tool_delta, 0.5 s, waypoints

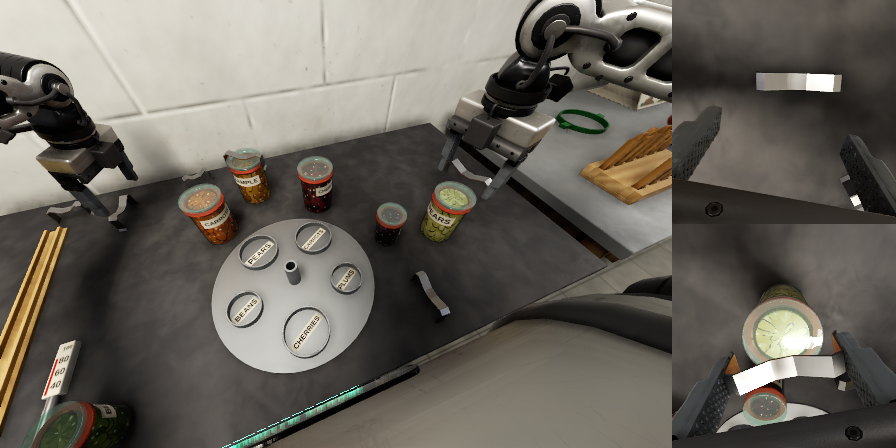R 228 265 315, 0 100 0, 57 0 -82, 81. L -457 333 350, -17 99 -1, -1 0 100, 96. Base. Head -20 52. Camera 424, 0 78 62, 100 0 0

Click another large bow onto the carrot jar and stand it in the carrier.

R500500500500500500490 L534508523504505478500 B500500500
